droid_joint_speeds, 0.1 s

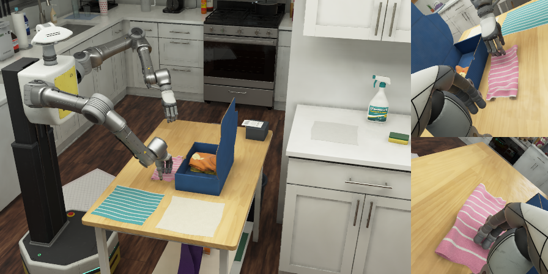R joints 90 41 -134 81 11 28 65, 640 -114 30, 0 -2 -100, 2 100 -2, 47, tips 13 19 134, 25 83 136, 6 82 135, -11 83 132. L joints 85 79 -102 126 75 -27 16, 574 231 172, 0 0 -100, -57 82 0, 40, tips 14 -23 134, 25 -79 135, 7 -79 135, -11 -79 131. Torso joints 741. Base. Camera 1264 -2031 1245, -19 87 -45, 98 21 0

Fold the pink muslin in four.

[0.03, -0.01, -0.04, 0.03, -0.03, -0.06, 0.01, 0.54, 0.000, 0.000, 0.000, 0.000, 0.000, 0.000, 0.000, 0.000, 0.000, 0.000, 0.000, 0.000, 0.00, 0.00, 0.00, 0.00, 0.00, 0.00, 0.00, 0.62, 0.000, 0.000, 0.000, 0.000, 0.000, 0.000, 0.000, 0.000, 0.000, 0.000, 0.000, 0.000, 0.000, 0.000, 0.000, 0.00]
